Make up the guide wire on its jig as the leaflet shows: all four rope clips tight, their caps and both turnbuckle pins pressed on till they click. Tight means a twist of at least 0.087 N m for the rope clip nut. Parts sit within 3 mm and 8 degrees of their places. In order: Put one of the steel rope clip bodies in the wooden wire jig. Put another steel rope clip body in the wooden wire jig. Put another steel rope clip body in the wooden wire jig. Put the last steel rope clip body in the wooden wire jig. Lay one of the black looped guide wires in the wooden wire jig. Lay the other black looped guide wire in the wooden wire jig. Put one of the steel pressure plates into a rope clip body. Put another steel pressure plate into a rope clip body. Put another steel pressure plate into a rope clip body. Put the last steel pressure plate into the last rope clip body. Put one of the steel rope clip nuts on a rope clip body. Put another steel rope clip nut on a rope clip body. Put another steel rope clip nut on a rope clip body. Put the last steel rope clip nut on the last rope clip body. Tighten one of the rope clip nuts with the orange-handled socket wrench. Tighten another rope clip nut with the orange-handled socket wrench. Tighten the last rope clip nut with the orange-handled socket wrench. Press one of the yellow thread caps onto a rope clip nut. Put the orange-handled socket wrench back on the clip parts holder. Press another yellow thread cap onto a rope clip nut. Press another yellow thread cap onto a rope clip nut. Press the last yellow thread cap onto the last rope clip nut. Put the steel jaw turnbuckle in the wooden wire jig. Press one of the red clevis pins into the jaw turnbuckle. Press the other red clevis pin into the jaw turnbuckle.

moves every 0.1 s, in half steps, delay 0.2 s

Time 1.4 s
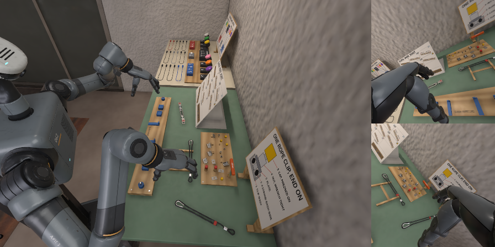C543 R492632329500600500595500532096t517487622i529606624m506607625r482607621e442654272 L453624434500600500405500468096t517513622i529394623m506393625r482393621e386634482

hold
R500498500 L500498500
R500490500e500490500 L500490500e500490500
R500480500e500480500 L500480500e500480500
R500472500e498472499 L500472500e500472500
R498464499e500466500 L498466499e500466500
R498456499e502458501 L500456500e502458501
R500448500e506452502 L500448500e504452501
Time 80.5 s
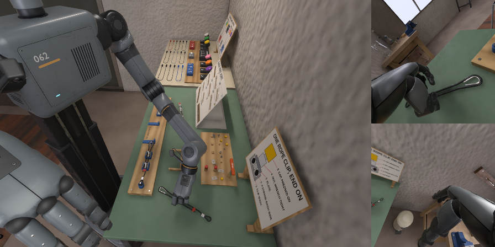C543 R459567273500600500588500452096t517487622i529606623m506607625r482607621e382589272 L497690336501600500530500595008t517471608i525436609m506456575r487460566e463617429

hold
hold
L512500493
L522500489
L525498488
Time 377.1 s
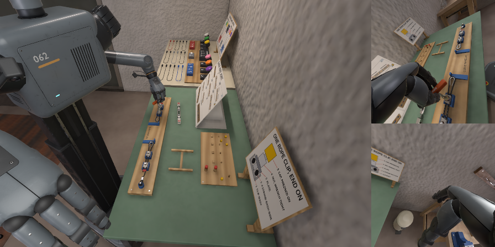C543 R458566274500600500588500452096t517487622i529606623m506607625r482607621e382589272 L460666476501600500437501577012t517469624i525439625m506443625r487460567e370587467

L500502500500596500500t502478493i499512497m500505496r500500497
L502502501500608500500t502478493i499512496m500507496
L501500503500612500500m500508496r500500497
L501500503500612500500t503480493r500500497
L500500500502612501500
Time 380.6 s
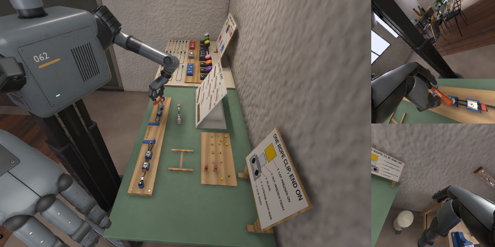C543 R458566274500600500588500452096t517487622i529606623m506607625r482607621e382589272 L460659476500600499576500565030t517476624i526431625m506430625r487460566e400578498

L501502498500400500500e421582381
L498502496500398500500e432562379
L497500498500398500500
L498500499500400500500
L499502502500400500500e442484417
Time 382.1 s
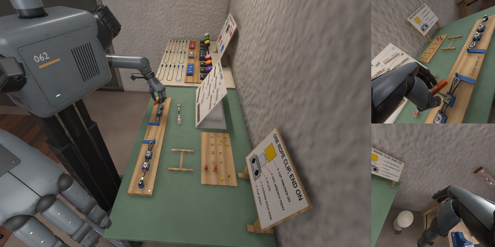C543 R458566274500600500588500452096t517487622i529606623m506607625r482607621e382589272 L460666476501600499417501556030t517476624i526431625m506430625r487460567e366589457

L500500500500502500500
L500500500500506500500t500495500i499506500m500505500
L500500500500512500500t500496500i499506500m500505500
L500500500500518500500t500496500i499506500m500505500
L500500500500524500500t500496500i499506500m500505500
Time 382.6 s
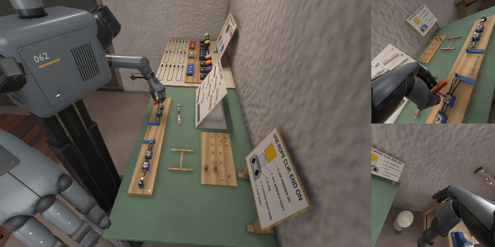C543 R458566274500600500588500452096t517487622i529606623m506607625r482607621e382589272 L460666476501600499419501559019t517471624i525437625m506436625r487460567e367589458

L502500501500532500500t500501500i500502500m500505500
L502500501500536500500t500501500i500501499m500505500
L500504500500538500500m500505500
L498506499500544500500m500505500
L498504499500570500500t500495499i500503499m500501499e545508555
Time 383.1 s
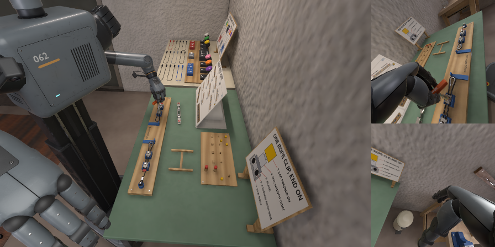C543 R458566274500600500588500452096t517487622i529606623m506607625r482607621e382589272 L460666476501600500435501576013t517471624i525440625m506443625r487460567e370588466

L500502500500596500500t501487496i499507498m500503497r500500498
L502500501500610500500t501480494i499511497m500506496r500500497
L501500503502612501500t502479493i499512496m500508495
L501500503502612501500t502481494m500509496r500500497
L500498500502610501500t503481494r500500497
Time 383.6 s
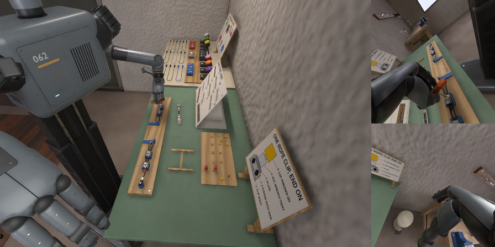C543 R458566274500600500588500452096t517487622i529606623m506607625r482607621e382589272 L460667476501600499513500599010t516469623i525441625m506445624r487460565e388587487

L500498500502612501500r500500497
L502498501500614500500r500500497e573478542
L502500501500612500500
L502500501503610499500r500499497
L499498502503610499500
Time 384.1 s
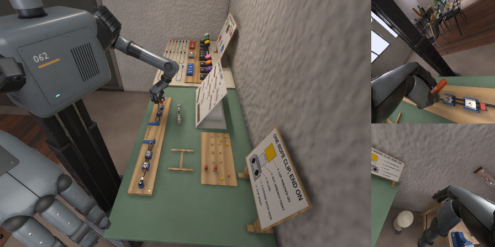C543 R458567274500600500588500452096t517487622i529606623m506607625r482607621e382589272 L460667476501600499592500539009t516469623i525442625m506445624r487460560e408581500

L500498500501612498500
L502498501500612500500r500499499e556450521
L502498501500602500500
L500498500500564500500
Lt504480494m500508496r500499499
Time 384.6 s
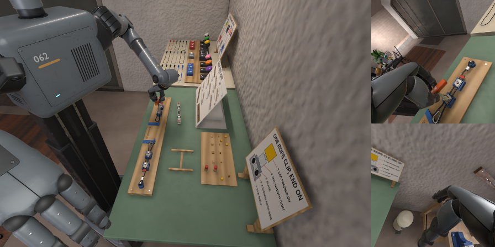C543 R458566274500600500588500452096t517487622i529606623m506607625r482607621e382589272 L460667477501600499585499448009t516469623i525442625m506446624r487459558e421570505

hold
hold
L501500498501486498500t502490497i500505498m500504498e507498500
L501500498500474500500t499500500i500501500m500501500r500501501e513492502
L500500500500478500500t500501500i500499500m500499500
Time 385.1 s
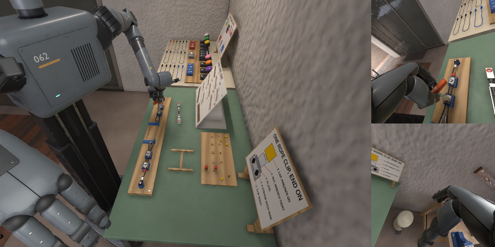C543 R458566274500600500588500452096t517487622i529606623m506607625r482607621e382589272 L460666477500600499567499426009t517469624i525442625m506445624r486457557e425566507

L500500500500486500500t500501500i500499500m500498500
L500498500500490500500t500501500i500498500m500498500
L500494500500490500500t500502500i500497500m500497500
L497472501500486500500t500508500i501491500m500488500r500501503
L498454499500476500500t500506500m500488500r500501505
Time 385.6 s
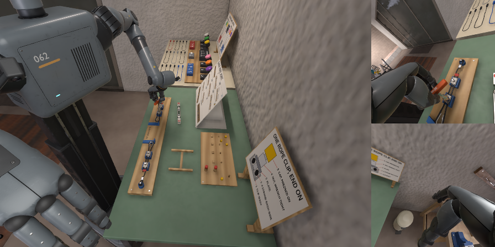C543 R458566274500600500588500452096t517487622i529606623m506607625r482607621e382589272 L460666477501600499579499439014t516472624i525439625m506443625r487458557e426565507

L498466499500444500500t501503500r500501506
L498488499499414502500t501499500r500500506
L500500500497400501500r500500504
L500502500497398501500t500499500
L500500500499396502500r500500501e431550470
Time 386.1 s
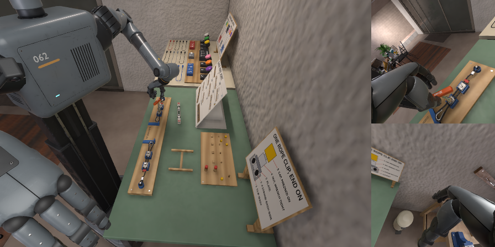C543 R458567273500600500588500452096t517487622i529606623m506607625r482607621e382589272 L459659476501600499599499485030t517477624i526431625m506431625r487460565e415569505

L498500499499396502500e426554460
L497500498500398500500
L498500499500400500500
L500500500500398500500e425540440
L500502500500398500500e417566408
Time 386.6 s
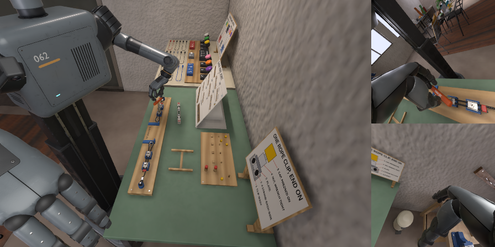C543 R458566274500600500588500452096t517487622i529606623m506607625r482607621e382589272 L459659476501600500569500573029t517476624i526431625m506431625r487459566e396580495

L498502499500398500500e424568391
L499500497499398502500
L499500497500398500500
L500502500500400500500
L499502502500398500500e442488410
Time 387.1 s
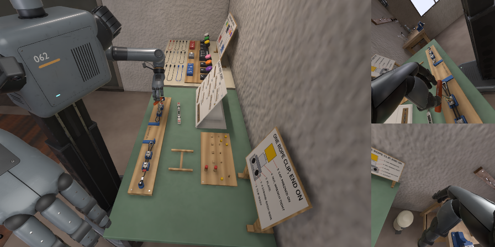C543 R458566274500600500588500452096t517487622i529606623m506607625r482607621e382589272 L460659476500600499488501599029t517476624i526431625m506430625r487459566e379592475

L501504503500404500500e446466434
L501524498501438498500e466470468
L502542497501472498500e490488493
L501534498e499498502
L502514501500498500500e499498502
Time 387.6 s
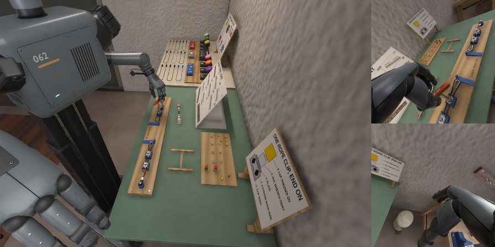C543 R458567273500600500588500452096t517487622i529606623m506607625r482607621e382589272 L460663476501600499417501556029t517476624i526431625m506430625r487459566e366588456

hold
L498498499
hold
hold
L500500500500502500500t500494500i499506500m500505500
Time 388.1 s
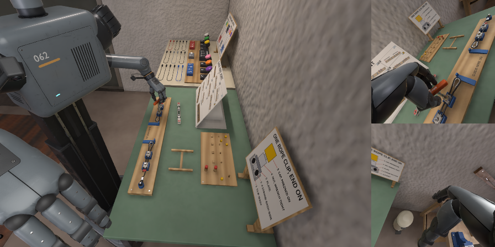C543 R458566274500600500588500452096t517487622i529606623m506607625r482607621e382589272 L460666476501600499416501554029t517476624i526431625m506430625r487459566e366588457

L502500501500504500500
L502500501500506500500t500494500i499506500m500505500
L500500500500510500500t500495500i499506500m500505500
L498500499500516500500t500495500i499506500m500505500
L500500500500524500500t500495500i499507500m500505500
